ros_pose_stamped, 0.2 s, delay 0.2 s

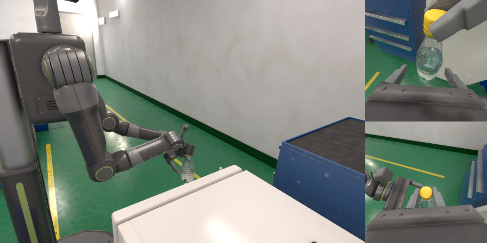R 572 -84 826, 67 41 -62, 52 -85 0, 32. L 571 -57 719, 30 -73 -61, -93 -36 -2, 99. Camera 54 -886 1342, 48 81 -35, 87 -50 4
right_pose: {position: {x: 0.5722, y: -0.0841, z: 0.8261}, orientation: {x: -0.866, y: -0.245, z: -0.419, w: 0.121}}
right_gripper: {position: 0.0323}
left_pose: {position: {x: 0.5707, y: -0.0569, z: 0.7187}, orientation: {x: 0.739, y: -0.510, z: 0.368, w: 0.240}}
left_gripper: {position: 0.0995}

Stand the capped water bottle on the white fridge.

right_pose: {position: {x: 0.5714, y: -0.1092, z: 0.8917}, orientation: {x: -0.873, y: -0.217, z: -0.425, w: 0.106}}
right_gripper: {position: 0.0259}
left_pose: {position: {x: 0.5539, y: 0.0235, z: 0.7272}, orientation: {x: 0.773, y: -0.482, z: 0.354, w: 0.210}}
